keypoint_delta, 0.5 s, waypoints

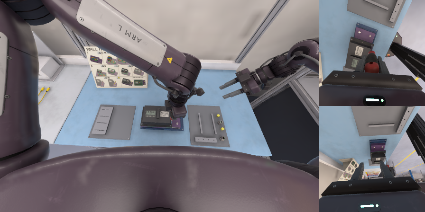R 323 429 324, -67 75 0, -1 -1 -100, 48. L 67 461 217, 0 100 0, 18 0 -98, 33. Base. Head 0 60. Camera 692, 0 87 49, 100 0 0

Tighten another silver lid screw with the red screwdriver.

R500500500 L501500499509501549489501453 B500500500
